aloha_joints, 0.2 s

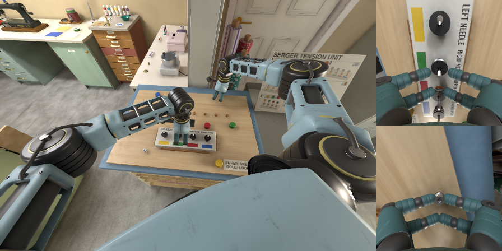R joints 85 56 -105 63 96 -71 57, 536 -449 21, 0 0 -100, 63 -78 0, 9, tips 19 -12 108, 19 13 108, -19 6 105, -19 -6 105. L joints 77 -9 -92 76 -103 87 54, 381 -139 57, 0 0 -100, 85 -53 0, 25, tips 19 21 109, 19 -20 109, -19 -15 107, -19 15 107. Torso joints 725. Base. Head -27 56. Camera 118 -35 563, 50 -25 -83, -45 -89 0
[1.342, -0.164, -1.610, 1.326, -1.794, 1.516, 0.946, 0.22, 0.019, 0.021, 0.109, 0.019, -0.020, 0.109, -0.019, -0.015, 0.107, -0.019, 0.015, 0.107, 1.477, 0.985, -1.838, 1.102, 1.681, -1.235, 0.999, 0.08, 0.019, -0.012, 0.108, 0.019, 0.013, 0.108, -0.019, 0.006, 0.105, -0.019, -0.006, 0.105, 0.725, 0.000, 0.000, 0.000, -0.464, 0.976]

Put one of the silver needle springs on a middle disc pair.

[1.395, -0.133, -1.569, 1.383, -1.750, 1.565, 0.847, 0.22, 0.019, 0.020, 0.109, 0.019, -0.020, 0.109, -0.019, -0.019, 0.108, -0.019, 0.019, 0.108, 1.533, 1.070, -1.839, 1.380, 1.609, -1.268, 1.156, 0.00, 0.019, -0.008, 0.106, 0.019, 0.006, 0.104, -0.019, 0.005, 0.105, -0.019, -0.005, 0.105, 0.725, 0.000, 0.000, 0.000, -0.463, 0.976]
